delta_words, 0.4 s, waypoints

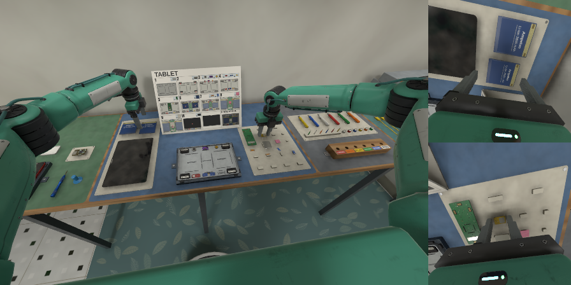R 249 560 572, 0 100 -1, 99 0 14, 34. L -361 509 619, 0 100 -1, -13 1 99, 98. Base. Camera 573, 0 74 67, 100 0 0

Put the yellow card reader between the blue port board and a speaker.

R left 1 up 5 close 10 L right 0 B500500500
